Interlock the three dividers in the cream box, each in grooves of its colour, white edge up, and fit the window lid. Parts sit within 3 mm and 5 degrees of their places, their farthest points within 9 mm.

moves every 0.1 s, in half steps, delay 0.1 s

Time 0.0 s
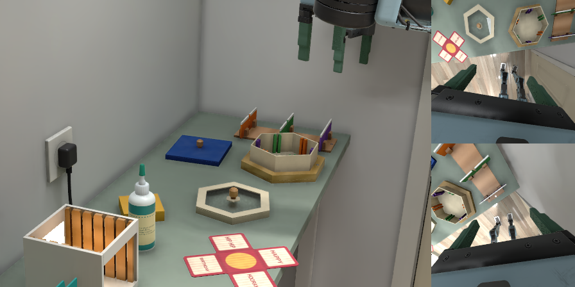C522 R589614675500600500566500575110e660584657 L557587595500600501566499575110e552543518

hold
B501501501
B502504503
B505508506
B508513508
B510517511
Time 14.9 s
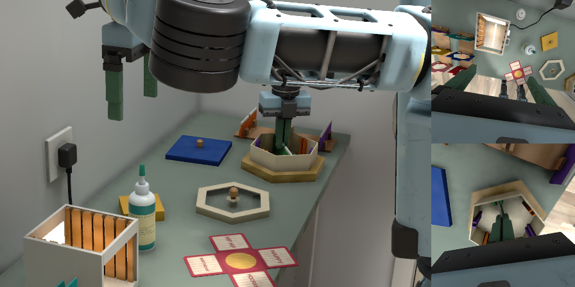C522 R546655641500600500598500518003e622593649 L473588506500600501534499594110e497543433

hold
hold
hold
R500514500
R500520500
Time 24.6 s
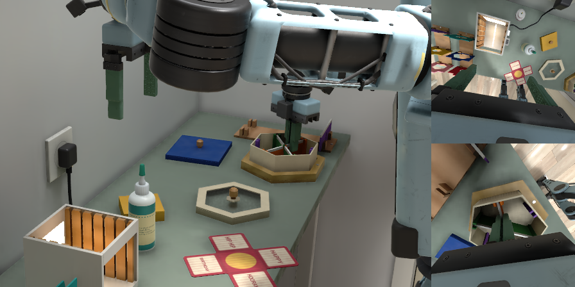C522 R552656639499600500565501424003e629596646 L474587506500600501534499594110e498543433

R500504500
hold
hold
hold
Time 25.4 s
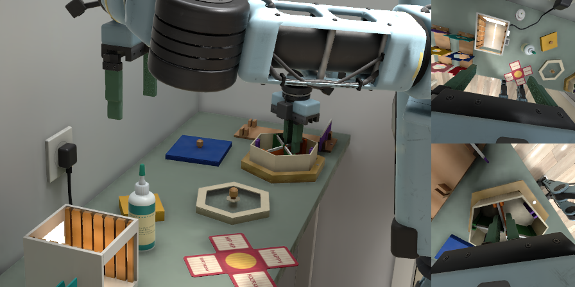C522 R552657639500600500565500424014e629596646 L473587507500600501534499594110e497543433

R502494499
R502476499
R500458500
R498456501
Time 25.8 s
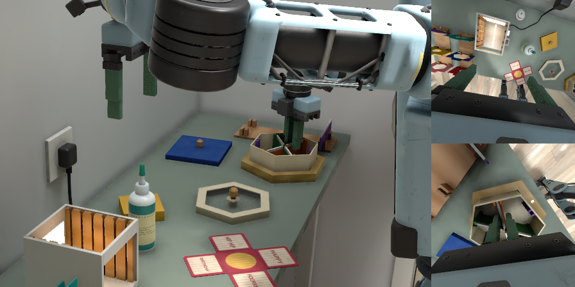C522 R552652639499600500565500424014e629594647 L473587507500600501534499594110e497543433

R498468501
R500484500
R500494500
hold
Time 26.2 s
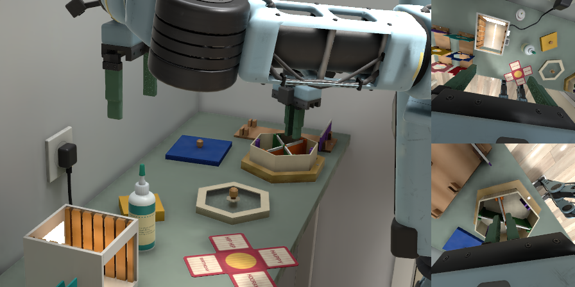C522 R552647639499600500565500424014e629593648 L473587506500600501534499594110e497543433

hold
Re498512494
Re499534478
Re498552464
Re496558458
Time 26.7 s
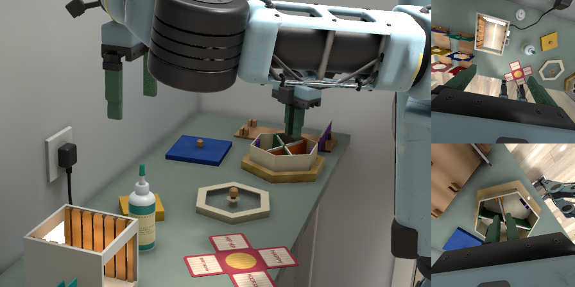C522 R552647639500600500565500424014e629599644 L473587507500600501534499594110e497543433

Re492560453
Re488558451
Re484554449
Re480552447
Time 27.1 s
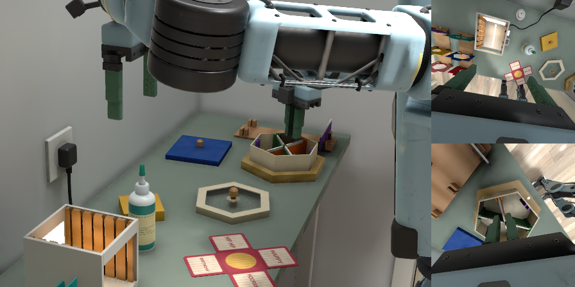C522 R552647639499600500565500424014e627611634 L473587507500600501534499594110e497543433

Re476548445
Re476540448
Re482524466
hold
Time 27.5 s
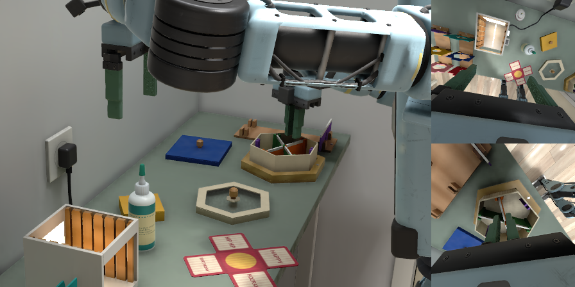C522 R552647639499600500564500424014e623619624 L473587506500600501534499594110e497543433

hold
hold
R516498525500488500500e524476529
R537498552500478500500e553448560
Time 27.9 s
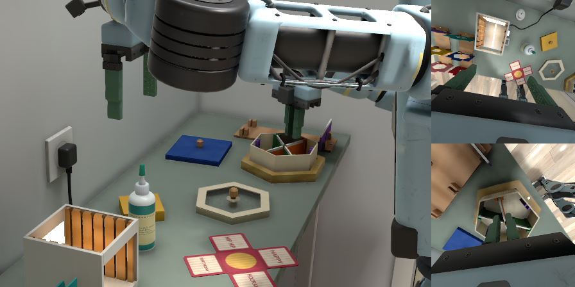C522 R553647641500600500567500426014e625618626 L473587506500600501534499594110e497543433

R551496574500472500500e572422579
R559496581499468498500e575404579
R559492585500468500500e568404564
R558494584500468500500e556426538
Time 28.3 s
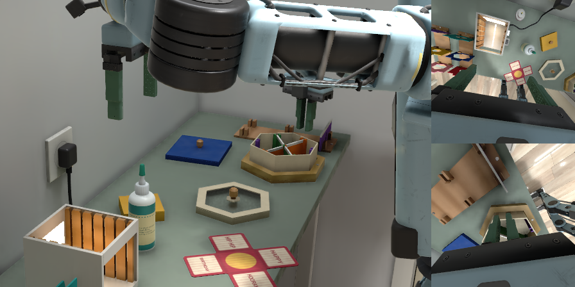C522 R565646658500600500582500442014e640599641 L473587507500600501534499594110e497543433

R558498584500466500500
R557498582500466500500
R548502567500474500500
R533508548500482500500
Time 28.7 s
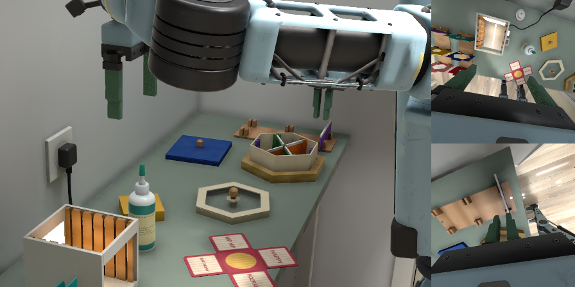C522 R577646674500600500593500463014e648590644 L473587507500600501534499594110e497543433

R516514525500490500500
R506518508
R500514500
R499508498
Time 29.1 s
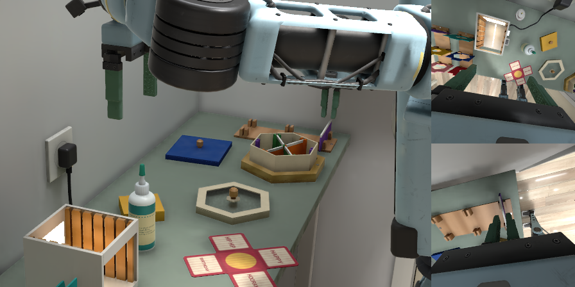C522 R579649678500600500594500467014e648590644 L473587506500600501534499594110e497543433

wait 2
R500500500
hold
R500502500
R501512502
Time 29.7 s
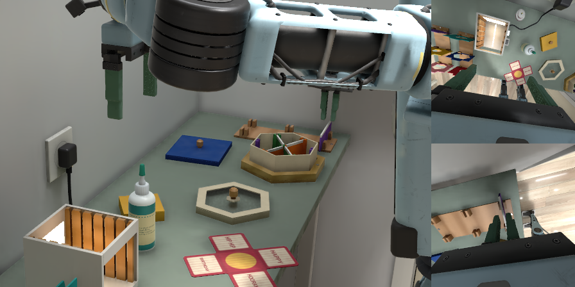C522 R579650678500600500594500467014e648590644 L473587506500600501534499594110e497543433

R504524502500502500500
R503528500
R500526500
R500520500
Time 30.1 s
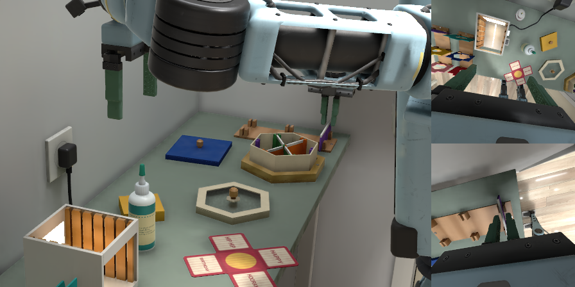C522 R579654678500600500594500466014e648593643 L473587507500600501534499594110e497543433

R500512500
R500504500
hold
hold
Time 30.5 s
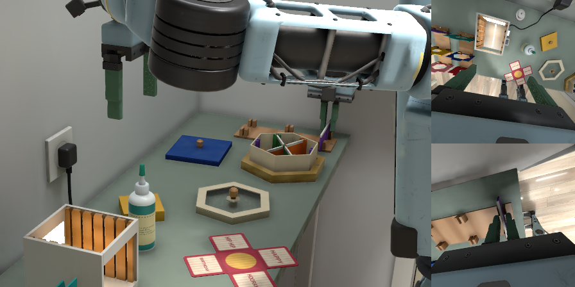C522 R579657678500600500594500466014e647593643 L473587507500600501534499594110e497543433

hold
R500500500500500500486
hold
hold
hold
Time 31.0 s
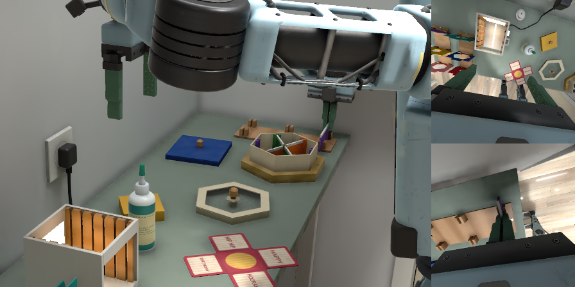C522 R579657678500600500594500466003e648593643 L473587507500600501534499594110e497543433

R500488500
R500468500
R496446498500496500500
R495434494500492500500
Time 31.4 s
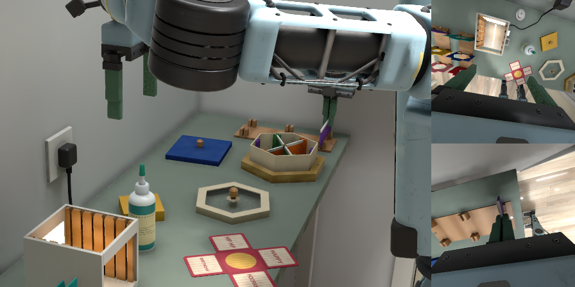C522 R579650678500600500594500467003e648591644 L473587507500600501534499594110e497543433

R486440485500484500500
R475458474499472498500
R468476467499464498500
R466488465500460500500
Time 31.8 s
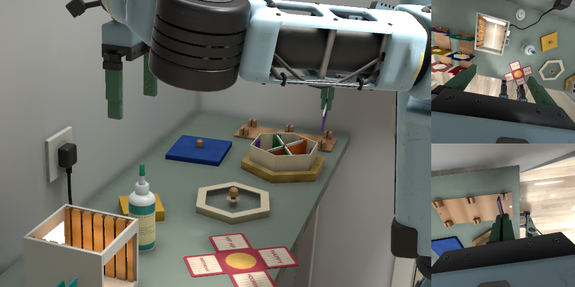C522 R574640672501600500599499489003e647586647 L473587506500600501534499594110e497543433

R468494464498460501500
R468496464498460501500
R468496464500462500500
R468498464500462500500
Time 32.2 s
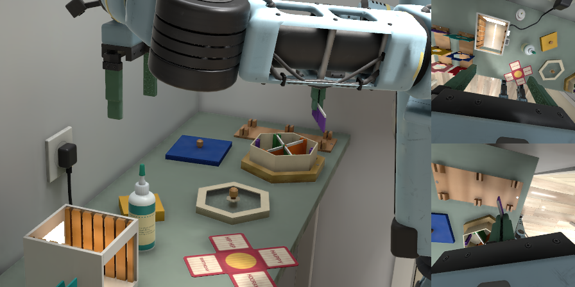C522 R567640665501600500599499515003e643586649 L473587507500600501534499594110e497543433

R466498465500462500500
R466500465498460501500
R468500464498460501500
R468500464500462500500
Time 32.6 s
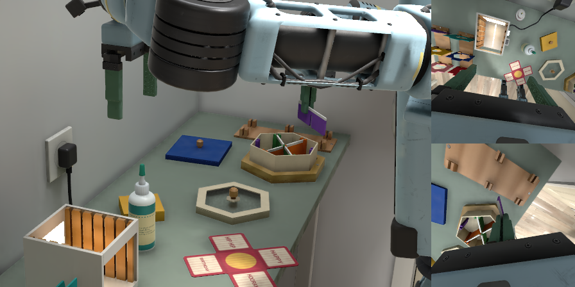C522 R560639657500600500590500543003e637587650 L473587507500600501534499594110e497543433

R468498464500462500500
R466498465498460501500
R468498464498460501500
R469500466500462500500
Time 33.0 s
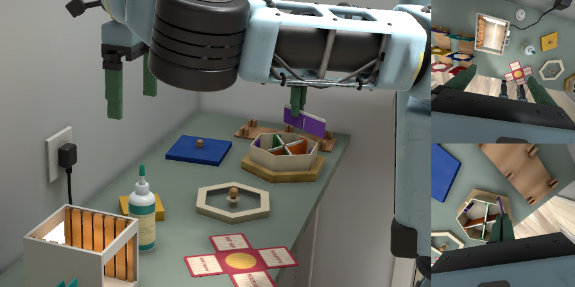C522 R553639650500600500574500567003e630590649 L473587507500600501534499594110e497543433

R468500464500462500500
R466500465500462500500
R466500465500460500500
R468500464498460501500
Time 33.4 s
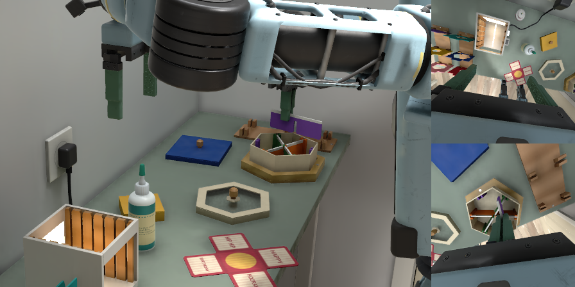C522 R546639642500600500552500586003e623593648 L473587506500600501534499594110e497543433

R472502469498466501500
R479504476500476500500
R486510485500484500500
R495514494
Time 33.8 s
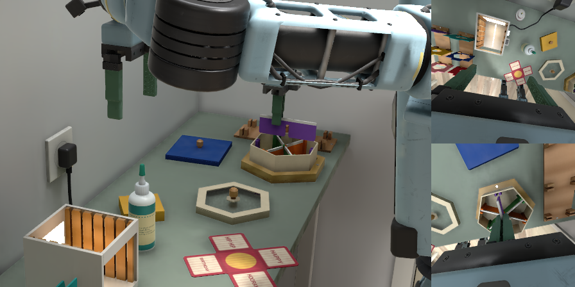C522 R542640637500600500533500594003e617596647 L473587506500600501534499594110e497543433

R500514500
R501510502
R500506500
hold
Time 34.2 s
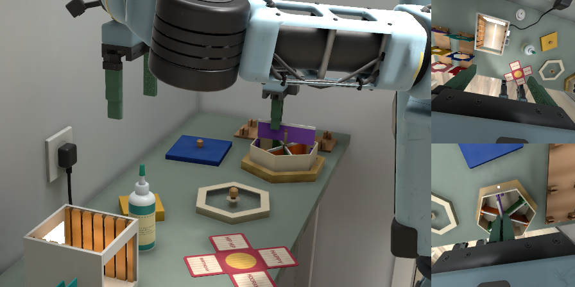C522 R542642637500600500533500594003e618596646 L473587507500600501534499594110e497543433

hold
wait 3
R500504503
R498506504
R500510503500502500500
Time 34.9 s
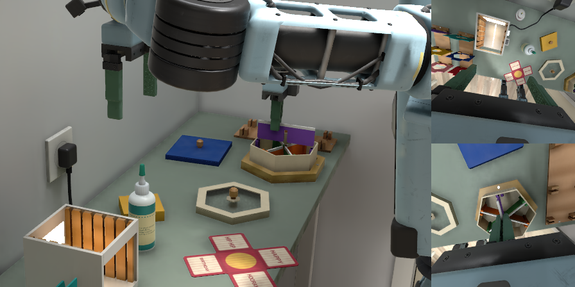C522 R541643637500600500533500594003e618597646 L473587506500600501534499594110e497543433

R498512501
R500518500
R500520500
R500524500
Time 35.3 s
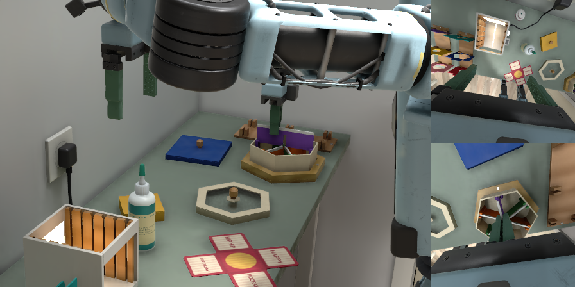C522 R541646637500600500534500594003e618598646 L473587506500600501534499594110e497543433

R500528500
R502532499
R502532499
R500532500
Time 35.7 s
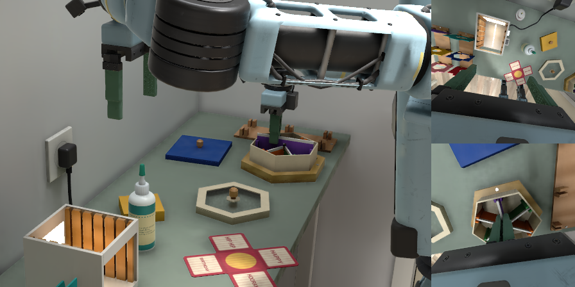C522 R541653637500600500534500594003e618599644 L473587506500600501534499594110e497543433

R500530500
R500526500
R500518500
R500512500
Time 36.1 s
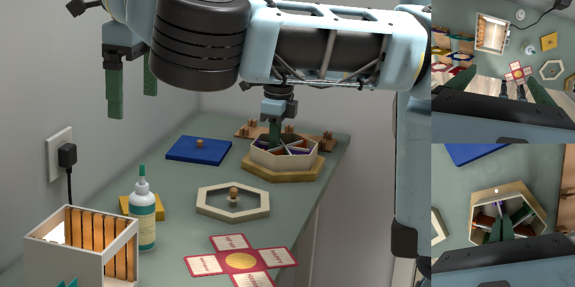C522 R541656637500600500534500594003e618601643 L474587506500600501534499594110e498543433

R500506500
R500504500
hold
hold
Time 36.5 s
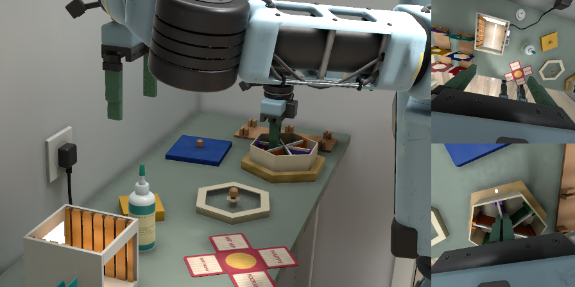C522 R541656637500600500534500594003e619601644 L473587507500600501534499594110e497543433

hold
R500504500499500498511
hold
hold
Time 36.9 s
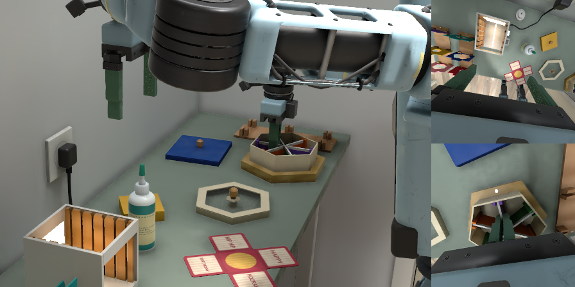C522 R541656637501600499534500594014e618601643 L473587506500600501534499594110e497543433

hold
R500494500
R500472500
R499452498
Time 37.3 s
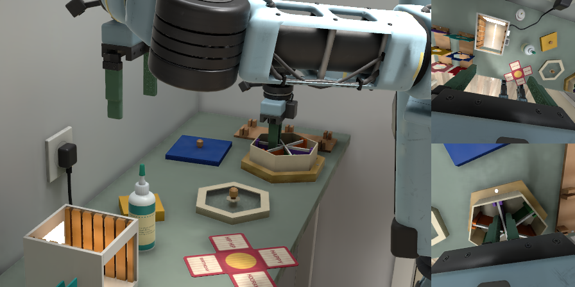C522 R541654637500600499534500594014e618600644 L473587506500600501534499594110e497543433

R496448491500496500500
R489456476500492500500
R476470448500486500500
R465482424500480500500
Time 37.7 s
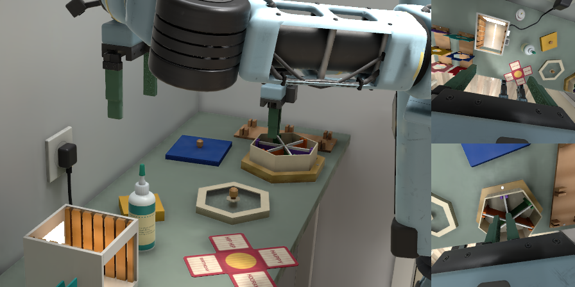C522 R538644629500600500526500596014e614599644 L474587507500600501534499594110e497543433

R461488412500476500500
R460492410500476500500e435508484
R460494410500476500500e431492492
R461496412500476500500e431492485
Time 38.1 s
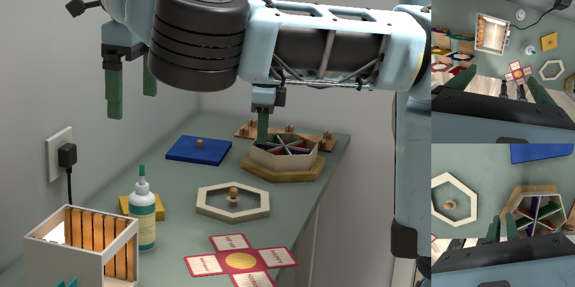C522 R529642610500600500509500600014e601601641 L473587506500600501534499594110e497543433

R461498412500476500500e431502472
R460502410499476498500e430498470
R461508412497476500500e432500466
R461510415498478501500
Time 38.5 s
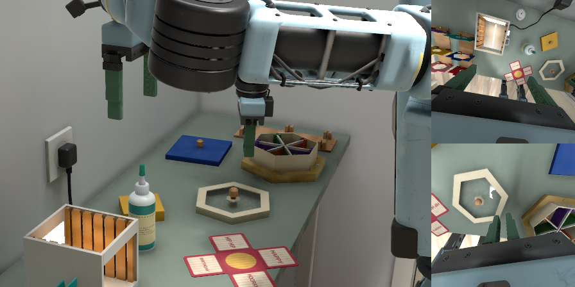C522 R522643593501600500493500600014e586601634 L473587506500600501534499594110e497543433

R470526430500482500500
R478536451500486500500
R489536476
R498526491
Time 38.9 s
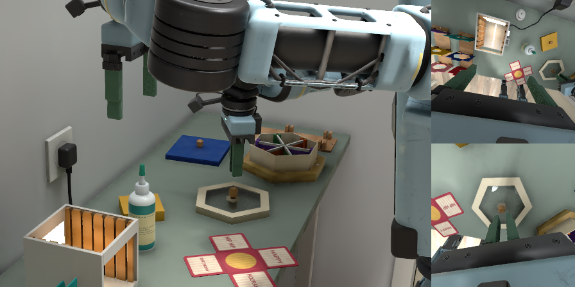C522 R517650582501600500483500598014e579604626 L473587506500600501534499594110e497543433

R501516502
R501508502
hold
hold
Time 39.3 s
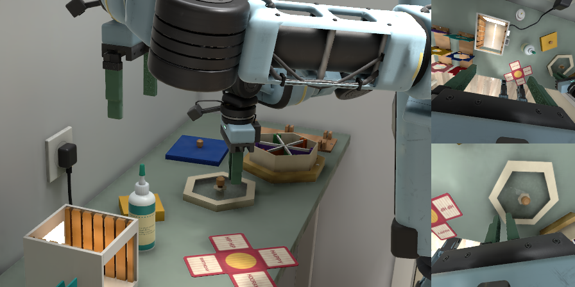C522 R517651582501600500483500599014e580605626 L473587507500600501534499594110e497543433

hold
R484502529500500500520
R469506558
R465506564
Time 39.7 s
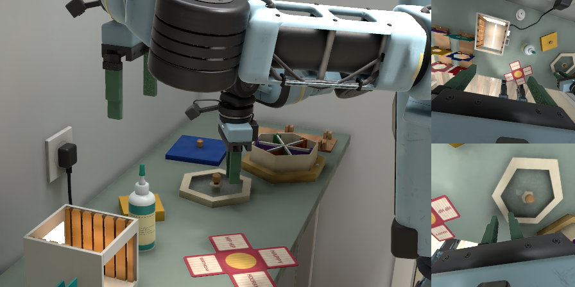C522 R513652590501600500483500599034e579603628 L473587506500600501534499594110e497543433

R472504549
R485504526
R494504509
R500506500
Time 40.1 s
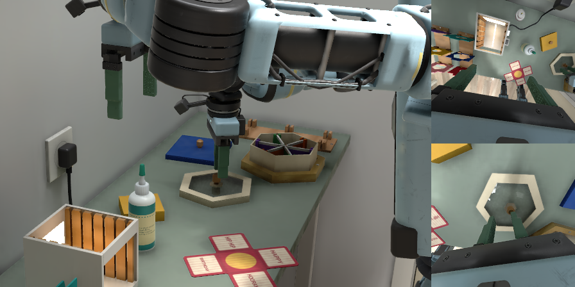C522 R510653595501600500483500599034e579602629 L473587506500600501534499594110e497543433

hold
hold
R500500500
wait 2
R493496518
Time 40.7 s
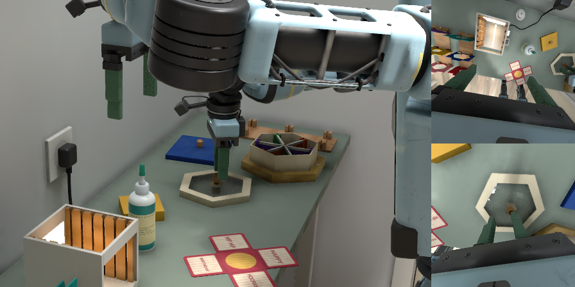C522 R510653595501600500483500599034e579602629 L473587506500600501534499594110e497543433

R487492532
R489496526
R496504508
R500506500
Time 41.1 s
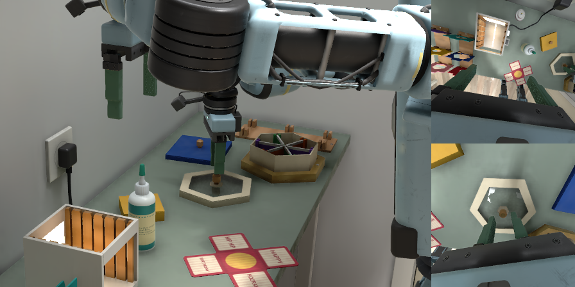C522 R508653599501600500483500599034e579600630 L473587507500600501534499594110e497543433

hold
hold
R500514500
R499526498
